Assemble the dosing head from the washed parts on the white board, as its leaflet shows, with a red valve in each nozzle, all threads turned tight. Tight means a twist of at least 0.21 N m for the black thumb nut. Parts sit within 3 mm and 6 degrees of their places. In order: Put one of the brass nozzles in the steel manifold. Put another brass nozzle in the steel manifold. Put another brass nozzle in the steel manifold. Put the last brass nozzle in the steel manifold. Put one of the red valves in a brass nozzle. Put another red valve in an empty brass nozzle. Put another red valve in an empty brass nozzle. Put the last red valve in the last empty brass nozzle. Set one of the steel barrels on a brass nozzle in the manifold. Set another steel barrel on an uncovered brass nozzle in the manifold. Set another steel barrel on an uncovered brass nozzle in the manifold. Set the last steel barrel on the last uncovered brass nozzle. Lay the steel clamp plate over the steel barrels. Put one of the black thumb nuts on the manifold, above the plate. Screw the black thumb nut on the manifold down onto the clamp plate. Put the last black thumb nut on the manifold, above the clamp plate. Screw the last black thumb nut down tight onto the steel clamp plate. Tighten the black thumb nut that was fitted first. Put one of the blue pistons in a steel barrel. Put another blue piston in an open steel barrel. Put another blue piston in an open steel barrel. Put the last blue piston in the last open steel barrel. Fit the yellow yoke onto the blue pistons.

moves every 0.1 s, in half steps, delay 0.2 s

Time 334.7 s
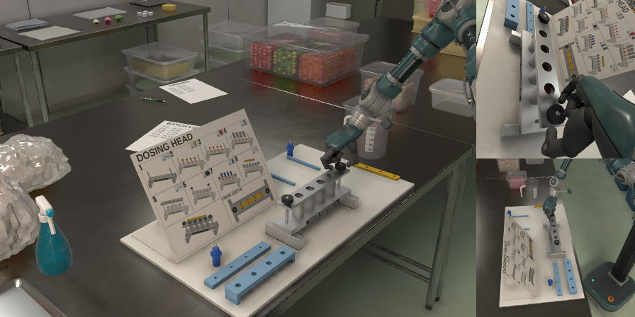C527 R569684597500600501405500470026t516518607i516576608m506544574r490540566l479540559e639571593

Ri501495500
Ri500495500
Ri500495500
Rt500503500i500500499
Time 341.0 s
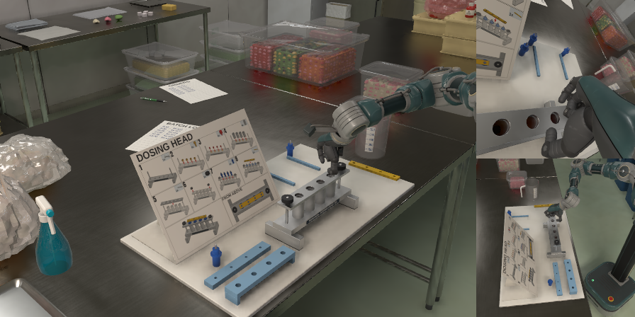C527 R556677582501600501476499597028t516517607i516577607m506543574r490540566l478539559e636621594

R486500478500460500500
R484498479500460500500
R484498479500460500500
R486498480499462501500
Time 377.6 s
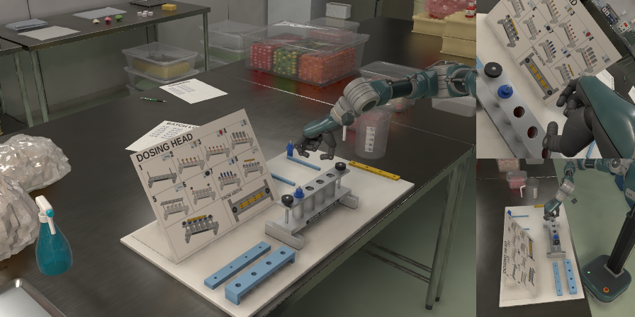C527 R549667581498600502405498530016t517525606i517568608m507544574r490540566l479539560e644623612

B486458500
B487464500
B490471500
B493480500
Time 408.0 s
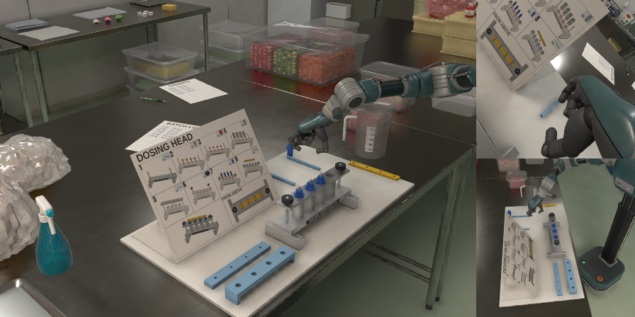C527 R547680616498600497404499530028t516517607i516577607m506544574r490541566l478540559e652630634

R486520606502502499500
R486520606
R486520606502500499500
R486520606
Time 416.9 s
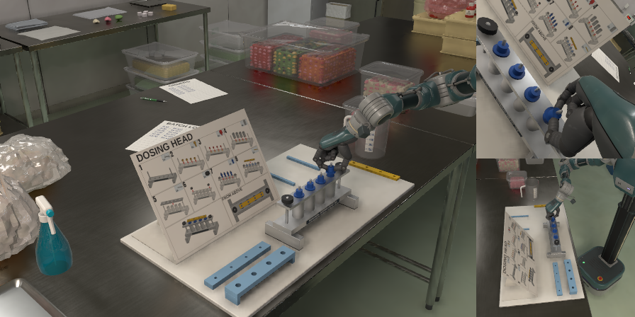C527 R561681588499600500405499530005t518532607i518559609m506545563r490543556l478542551e651636631

R501510497
R501508497
R501506497
hold
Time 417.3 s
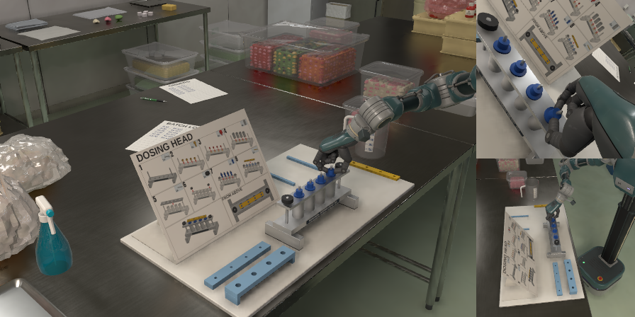C527 R561684588498600500405498531005t517532607i518559608m506545563r490543556l478542551e652637631

hold
R501498497t500504498i502492496
Rt500501500i501497499
Rt500499500i500501500
Rt500498500
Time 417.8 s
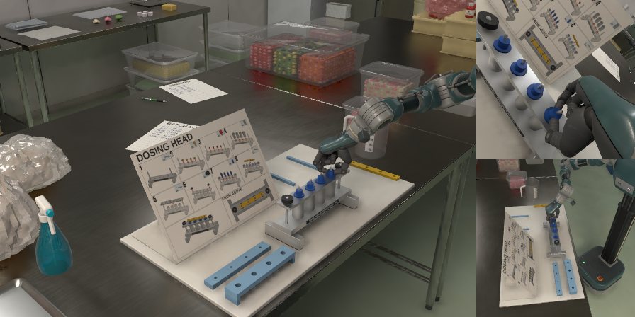C527 R561684588498600500405498531005t517532607i518559608m506545563r490543556l478542551e652637631

R502498499t500498500i499502499
R502494499t500497500i499502499
R503480498t500494500i499507499m500500502r500499501l500499501
R503464498t499491501i499510500m500499506r500499502
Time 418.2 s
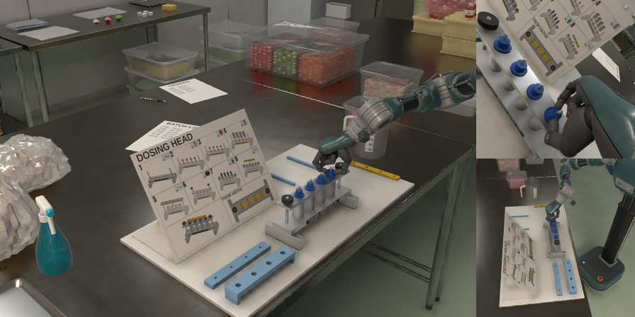C527 R561684588498600500405498531008t517530607i518561609m506545563r490543556l478542551e652637631

R507458503t499495500i499508500r500498506l501498505
R512464512500504500500t500498499m500500506r500499504l501499503
R525484527499516503500m500500506r500497504l501499506
R537504543499530503500r500498503l500499504
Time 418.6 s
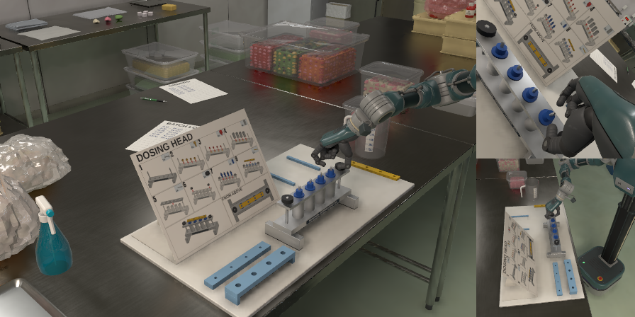C527 R561678588498600500405498531020t516522608i517571608m506544568r490541558l478541553e652635632

R542518547501538502500m500500503r500499503l500499504
R538520545501540502500i500499500
R535522540500538500500m500500501r500501501e525484506
R534520538500538500500r500501501
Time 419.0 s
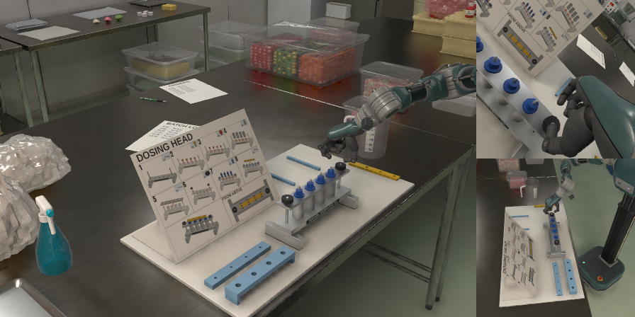C527 R567678596496600500412497547020t517522606i517572608m506544573r490539563l478539558e658631634

R531518537501540502500r500501501
R532518534499540503500r500501502
R529518534501540502500r500500501
R529518534501540502500
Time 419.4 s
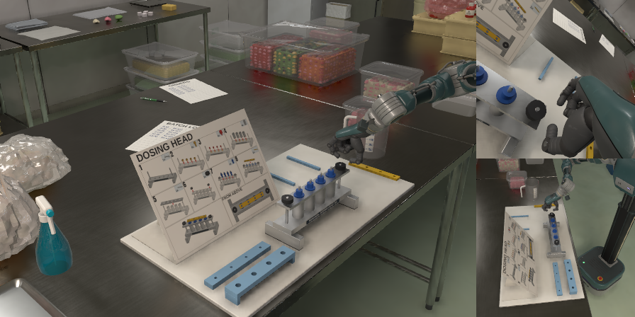C527 R574682604496600501428496569020t517522606i517571608m506544574r490540565l478539559e662629635

R527518530501540502500
R528516532501540502500
R527518530501540502500
R527518530501540502500
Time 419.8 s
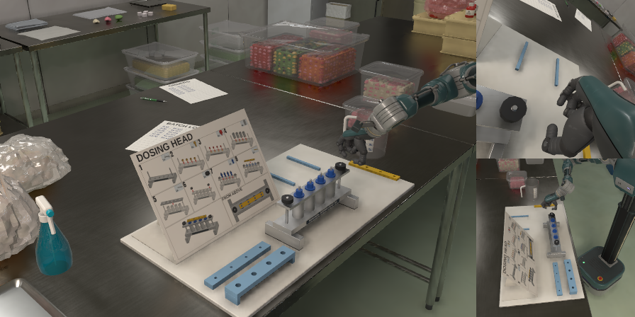C527 R580686612494600502450495587020t517522606i517571608m506544574r490540566l478539559e665630635

R527518530499540503500
R527516530499538503500e503502498
R527516530501538502500e503500501
R528516532501540502500
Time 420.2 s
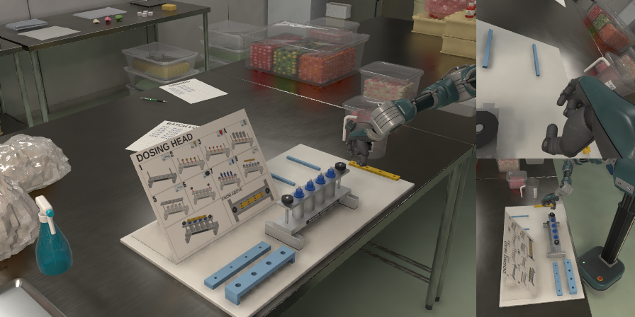C527 R585690619493600504476495597020t517522606i517571608m506544574r490540566l478539559e666633633

R526518531501540502500
R528518532500540500500
R528520532500540500500
R529518534499540503500
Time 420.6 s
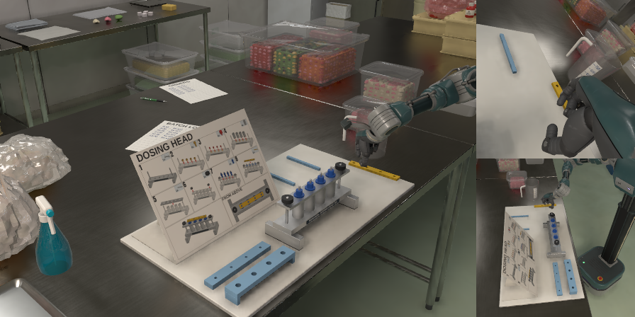C527 R591693625493600506504495600020t517522606i517571608m506544574r490540566l478539559e667634633

R530520535499540503500
R531520537501538502500
R534524538501538502500
R535526540501540502500
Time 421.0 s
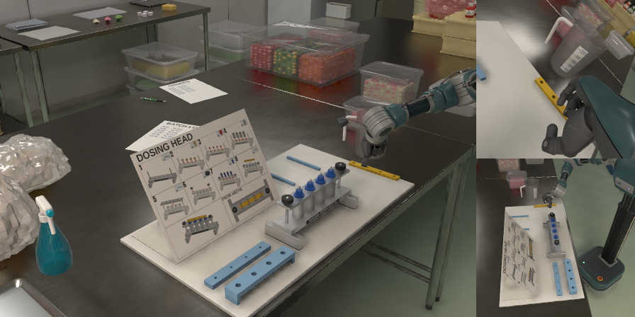C527 R597698633494600507532496595020t517522606i517571608m506544574r490540566l478539559e668635632

R538528545501540502500
R536530544501536502500
R528532532500524500500
R516528516
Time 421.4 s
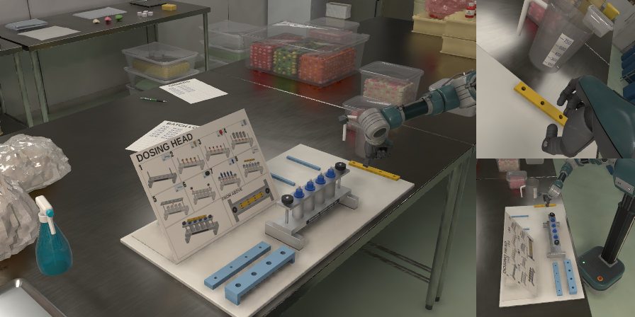C527 R604703642494599509557496582020t517522606i517571608m506544574r490540566l478539559e671636631

R508518505500502500500
hold
hold
hold
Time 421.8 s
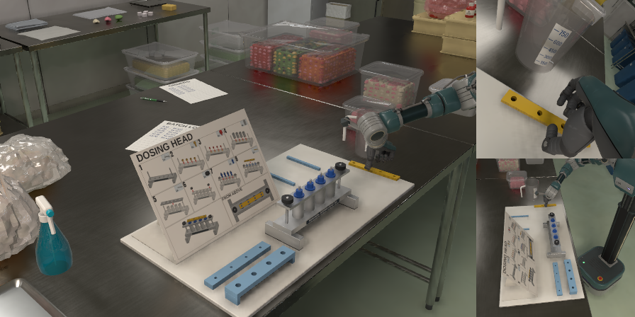C527 R608709646495599509565496576020t517522606i517571608m506544574r490540566l478539559e672638630

R503510493e498500501
R504524491e498508497
R504528491e498512492
R501522495e499510494
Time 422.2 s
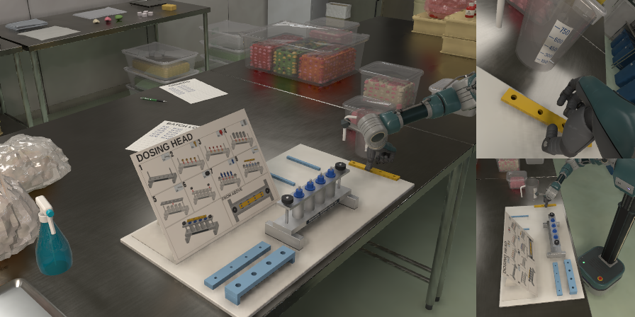C527 R608711646495599509565496576020t517522606i517571608m506544574r490540566l478539559e672638630

R501512497
hold
hold
Rt500502501i500497500
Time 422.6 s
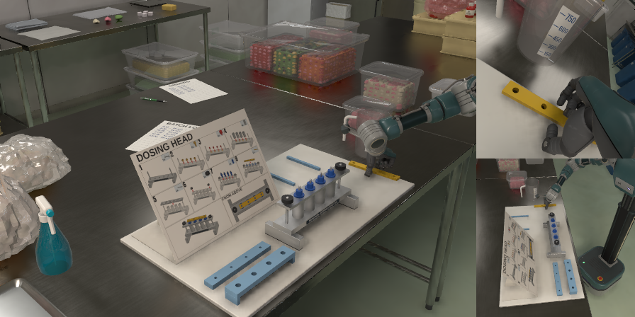C527 R608714645495599509565496576020t517522606i517571608m506544574r490540566l478539559e671640629

Rt501505501i501495500
Ri501495500
Ri501495500
Ri500495500
Rt500503500i500495500
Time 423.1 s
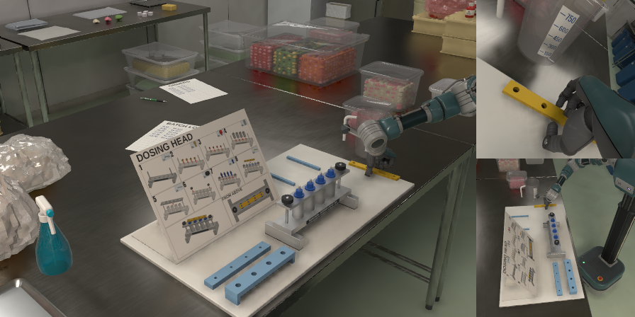C527 R608714645495599509565497576014t517525607i518566608m506544574r490540566l478539559e671640629

Rt500503500i500500499
Rt500504499
Rt500501499i500498499
Rt500502499i501495499m500500498r500500499l501500499
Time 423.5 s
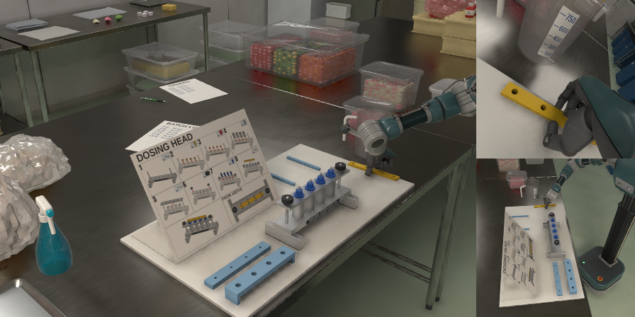C527 R608714645495599509565497576011t517527607i518563608m506544574r490540566l478539559e671640629

R503500498t500503498i501493498m500500497r500500497l501500497
Rm500500497
R502502499t500504498m500500497r500500497l501500497
Rm500500497r500500497l501501497
Ri501494498m500500497
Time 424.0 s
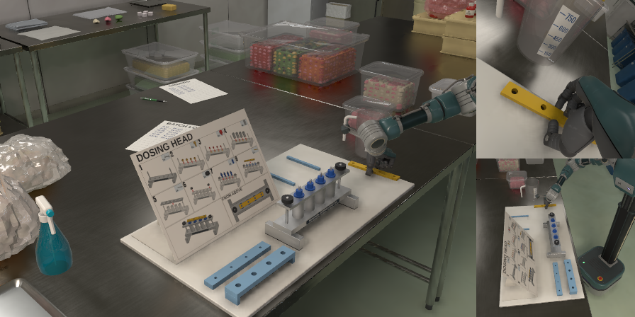C527 R608714645495599509565496576009t518529606i518562608m506544572r490540563l479539557e671640629

R502502499m500500497r500500497l500500498
Rm500500497r500500497l500500498
hold
Rm500500497r500501498l500501498
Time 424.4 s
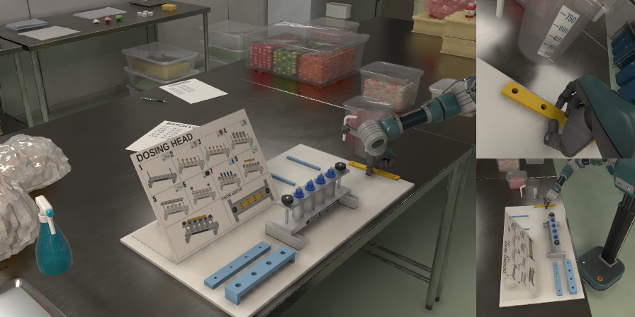C527 R608714645495599509565496576008t517529606i518562608m506544568r491540560l479540554e671640629

hold
hold
R502486499m500501498r499501499l500501499
R502472499
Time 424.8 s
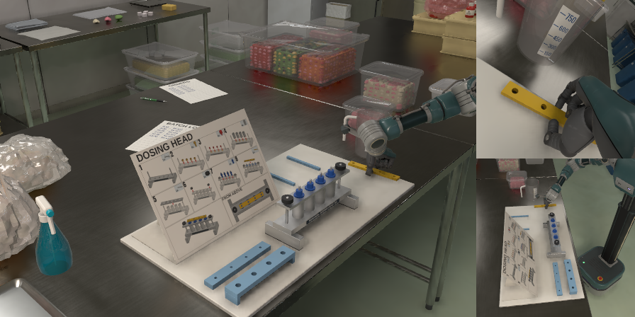C527 R608714645495599509565496576008t517530606i518562608m506544564r491541558l479540552e671640629

R500448496501496502500
R496428489500488500500t500502498i501493497r500502499
R483410475500476500500
R470408462500466500500
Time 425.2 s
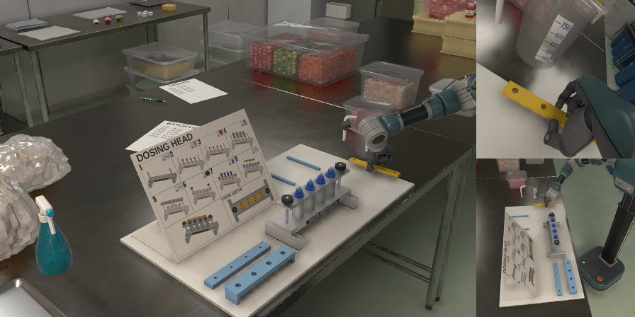C527 R608710645495599509565496576009t518530607i518563608m506545563r490541557l478541551e672637631

R460418452500462500500
R454434446500460500500
R449450442500460500500
R448460440500460500500
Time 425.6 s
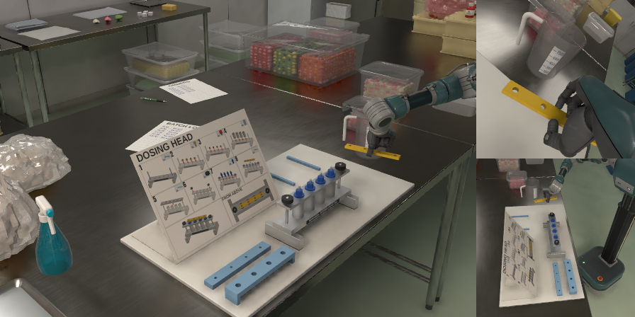C527 R602692639493599508547496588009t518530607i518562608m506545562r490543556l478541551e672630634

R448466440498460501500e470512497
R451472441498460501500e470510497
R451476441500462500500e469514495
R451480441500462500500
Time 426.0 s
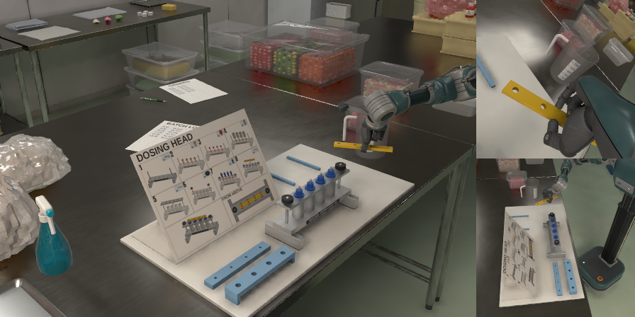C527 R591683627491599505521497598009t518530607i518562608m506545562r490543556l478541551e666633634

R449482442500460500500
R451484441498460501500
R450486439498460501500
R448486440499460503500
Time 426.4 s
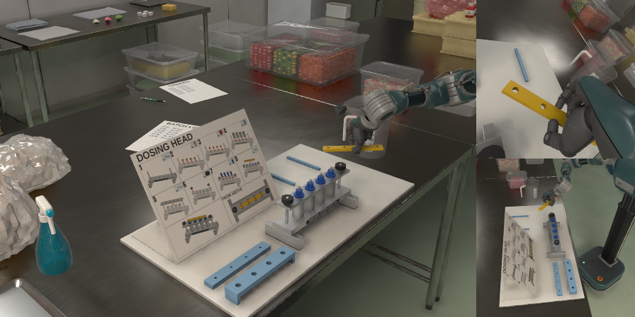C527 R581679616491600503493497600009t518530607i518562608m506545562r490543556l478541551e658637632

R447486439501460502500
R446486437500460500500
R444488433498462501500
R440486431498462501500e450508486
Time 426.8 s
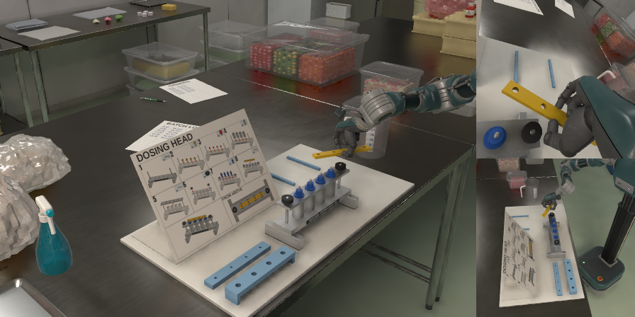C527 R570676604490600500466497594009t518530607i518562608m506545562r490543556l478541551e650641629

R435486427498460501500
R432486424500460500500
R437490426498466501500
R445494435499474503500
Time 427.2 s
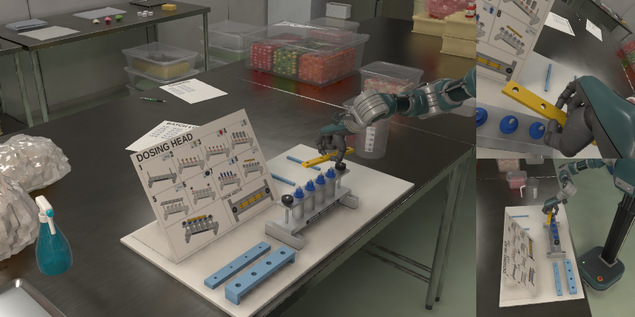C527 R557674590491600496441498581009t518530607i518562608m506545562r490543556l478541551e639643625

R464506456499484503500t499502499
R481514476
R497512490
hold
